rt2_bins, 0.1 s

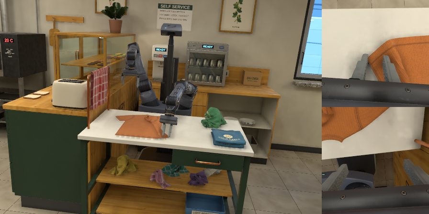R 342 -263 1013, 0 0 -100, 0 -100 0, 110. L 793 97 797, 45 -5 -89, -9 -100 1, 28. Base. Camera 2495 270 1452, -96 -12 -27, -14 99 6

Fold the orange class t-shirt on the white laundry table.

0 128 128 128 128 128 128 0 128 128 128 128 128 128 200 128 128 128
